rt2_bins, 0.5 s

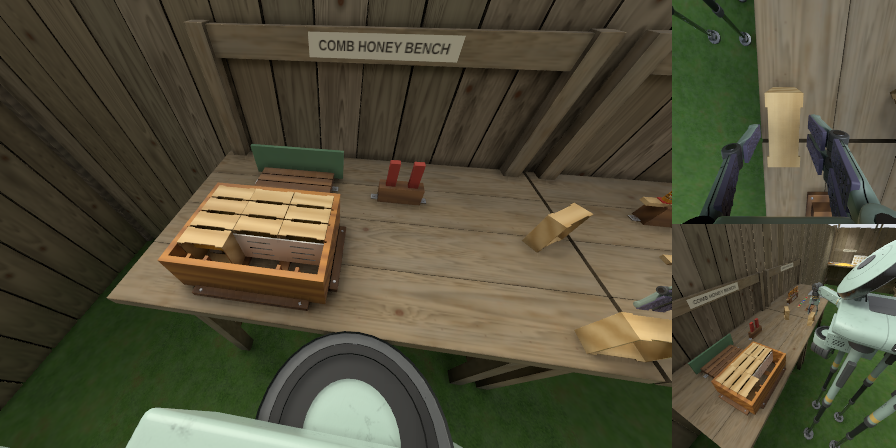R 431 -529 128, 0 0 -100, 100 0 0, 59. Base. Head 8 49. Camera 233 11 519, 65 9 -75, 14 -99 0

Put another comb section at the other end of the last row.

0 128 129 106 128 128 128 178 128 128 128 128 128
